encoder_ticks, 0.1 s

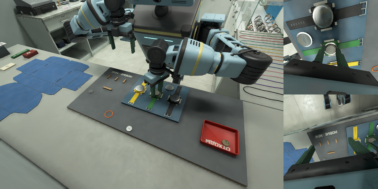R joints 129 31 -57 125 -63 115 -78, 341 -129 180, 0 0 -100, 0 100 0, 110. L joints 127 32 -84 114 -83 96 149, 442 103 48, 0 0 -100, 91 -40 0, 35. Torso joints 324. Base. Camera 869 262 493, -61 -35 -71, -45 89 -5
3511,2399,1400,3474,1333,3360,1164,110,3489,2411,1090,3348,1099,3136,3744,35,324,0,0,2048

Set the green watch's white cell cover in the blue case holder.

3511,2399,1400,3474,1333,3360,1163,110,3489,2411,1090,3348,1099,3136,3744,29,324,0,0,2048
